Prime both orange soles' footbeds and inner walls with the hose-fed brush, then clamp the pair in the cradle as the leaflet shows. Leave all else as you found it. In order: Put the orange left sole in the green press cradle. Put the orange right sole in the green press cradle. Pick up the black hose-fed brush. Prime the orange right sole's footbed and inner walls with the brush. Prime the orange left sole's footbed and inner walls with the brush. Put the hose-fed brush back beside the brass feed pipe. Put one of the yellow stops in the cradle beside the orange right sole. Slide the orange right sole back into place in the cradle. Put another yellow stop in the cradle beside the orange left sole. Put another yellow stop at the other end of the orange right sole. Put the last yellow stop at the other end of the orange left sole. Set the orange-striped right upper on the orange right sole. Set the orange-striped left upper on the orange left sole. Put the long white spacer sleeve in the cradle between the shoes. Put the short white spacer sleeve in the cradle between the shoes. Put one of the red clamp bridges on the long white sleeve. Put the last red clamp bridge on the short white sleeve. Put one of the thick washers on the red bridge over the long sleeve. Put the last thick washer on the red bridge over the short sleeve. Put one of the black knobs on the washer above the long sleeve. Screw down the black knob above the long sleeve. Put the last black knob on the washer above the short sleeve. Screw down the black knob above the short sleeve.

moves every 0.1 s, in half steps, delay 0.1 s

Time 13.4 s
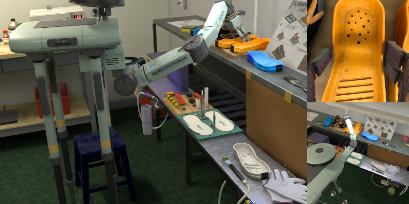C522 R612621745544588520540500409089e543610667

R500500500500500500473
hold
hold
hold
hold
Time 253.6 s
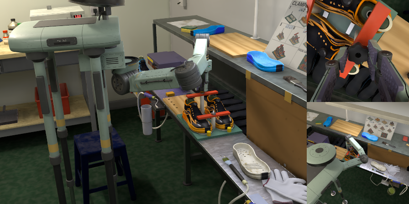C522 R554669698500600500428500570034e529624613

R500500500500540500500
R500500500500576500500
R500500500500600500500e482456498
R500500500500610500500
R500500500500616500500
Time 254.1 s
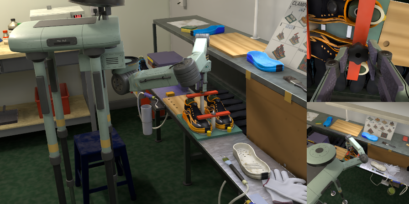C522 R554669698500600500476500597034e526617613

R500500500500614500500e492482501
R500500500500614500500e496490501
R500500500500614500500e503504501
R500500500500616500500e499496503
R500500500500616500500e503504501
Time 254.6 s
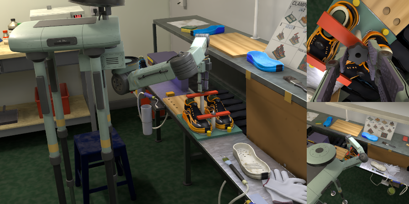C522 R554669698500600500563500578034e525614613

R500500500500616500500e499494503
R500500500500616500500e503504501
R500500500500616500500e499496503
R500500500498616501500e504506500
R500500500500616500500e499496503
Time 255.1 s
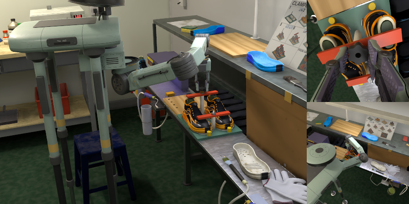C522 R554669699500600500599500486034e525613613

R500500500500616500500e502506499
R499500498500614500500e498496501
R499500498500614500500e502504499
R499500498500616500500e498496501
R500500500500614500500e502504499
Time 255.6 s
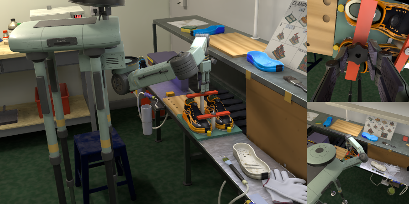C522 R554669699500600500529500404034e525613613

R499500498501616502500e498496501
R499500498501614502500e502506499
R499500498500614500500e497498499
R500500500500614500500e504510499
R500500500500608500500
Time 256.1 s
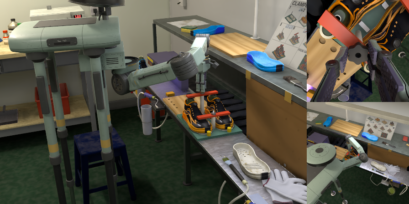C522 R554669698500600500433500426034e525614613

R500500500500596500500e492482501
R500500500500562500500
hold
hold
hold
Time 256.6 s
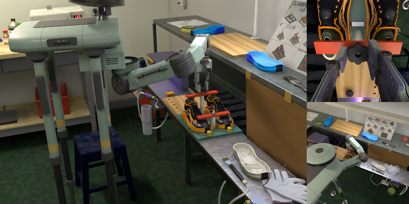C522 R554669698500600500404500473034e524611613

R500500500500500500510
hold
hold
hold
R500500500500478500500
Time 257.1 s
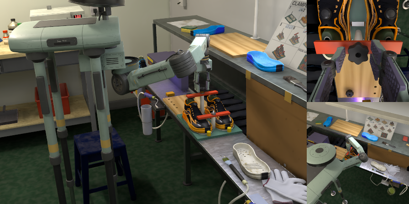C522 R554669698500600500404500473044e524611613

R500500500500442500500
R501500502500410500500
R501500502500394500500
R499500503500388500500e522548500
R498502501500384500500
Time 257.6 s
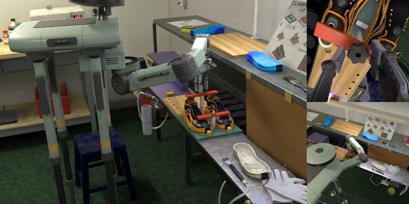C522 R554669698500600500441500420044e528620613

R498502501500384500500e511528502
R500500500500384500500e503506501
R500498500500384500500
R500500500500388500500e498496501
R498502501500386500500
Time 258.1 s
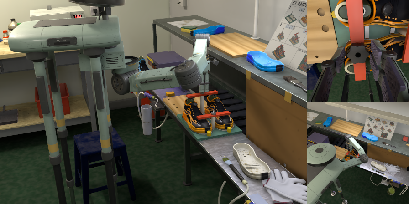C522 R554669698500600500529500404044e529624613

R498500501500386500500e497492499
R498500501500386500500e500498500
R499500498500386500500e500500500
R500500500500386500500e499502498
R500500500500386500500e502506499
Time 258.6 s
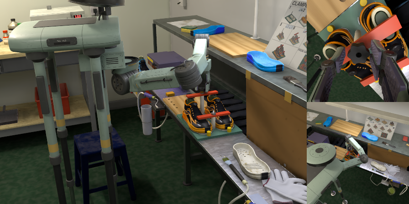C522 R554670698500600500597500476044e529624613

R499500498500384500500e497496499
R499500498500386500500e499502498
R502500499500386500500e497494499
R500500500500386500500e500500500
R500500500500386500500e500500500
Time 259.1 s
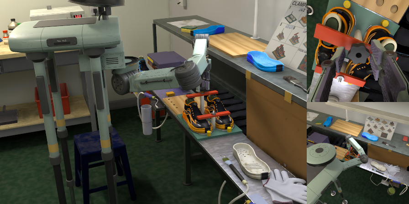C522 R554670698500600500563500578044e529624613

R500500500500384500500e499500498
R502500499500388500500e502506499
R502500499500388500500e497496499
R500500500500390500500
R500500500500394500500e507520502
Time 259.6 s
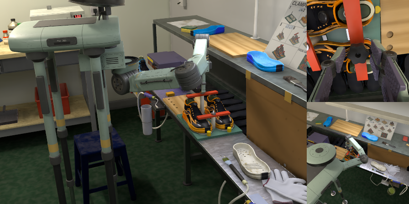C522 R554670698500600500466500594044e529624613

R500500500500422500500
R502500499500460500500
hold
hold
R500500500500502500460
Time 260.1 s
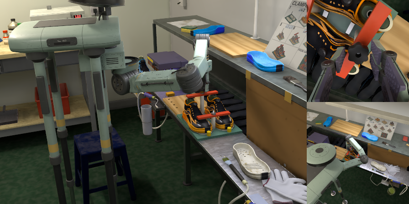C522 R554669698500600501428500569044e530628613

R500500500500502500460
R500500500500500500460
R500500500500500500461
hold
hold
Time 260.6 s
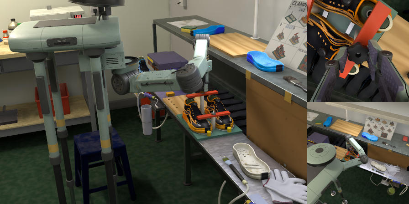C522 R554669698500600501428500570034e530628613

hold
hold
R500500500500520500500
R500500500500558500500
R498500501500590500500
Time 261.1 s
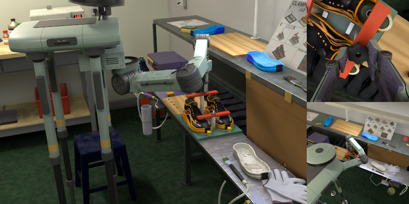C522 R554669698500600501432500573034e530627613

R498500501500604500500
R498500501500608500500
R500500500498612501500e481450501
R500500500498614501500
R500500500500614500500e491474504
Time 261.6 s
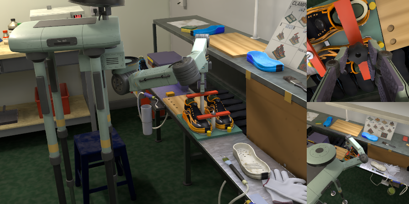C522 R554669698500600500526500597034e525615613

R500500500500612500500e497490503
R498500501500614500500e503504503
R500500500500616500500e501498502
R500500500500616500500e505506502
R500500500500614500500e501498502
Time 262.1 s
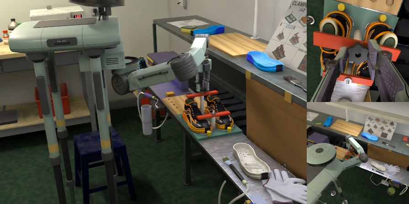C522 R554670698500600500596500528034e525614613

R500500500500612500500e503504501
R500500500500614500500e499496503
R500500500500616500500e503504501
R500500500500616500500e500498500
R500500500500612500500e504508499
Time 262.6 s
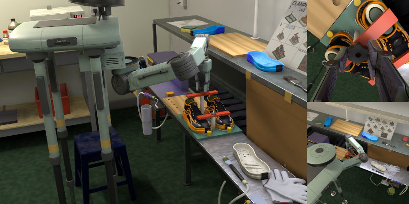C522 R554670699500600500581500441034e525614613

R500500500500608500500e500500500
R500500500500602500500
R500500500500586500500e499500498
R500500500500562500500e506514498
R500500500500546500500
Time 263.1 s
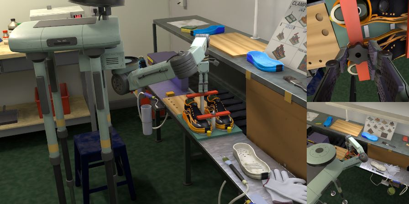C522 R554670698500600500496500400034e526615613

R500500500500540500500
R500500500500538500500
R500500500500538500500e497496499
R500500500500540500500e505514496
R500500500500540500500e507520495
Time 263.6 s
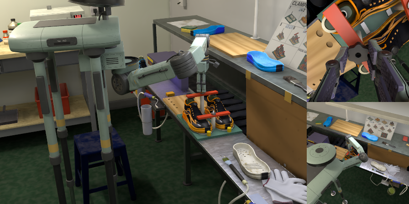C522 R554670698500600500465500406034e525612613

R500500500500540500500
R500500500500542500500
R500500500500536500500
R500500500500526500500
R500500500500520500500
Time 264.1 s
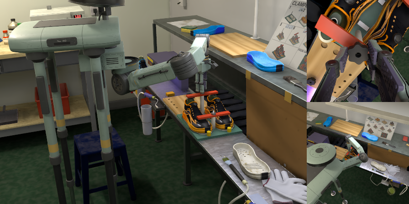C522 R554670698500600500437500423034e525613613

R500500500500518500500e503508497
R500500500500516500500e507518497
R498500501500516500500e507520497
R498500501500516500500
R499500503501516502500
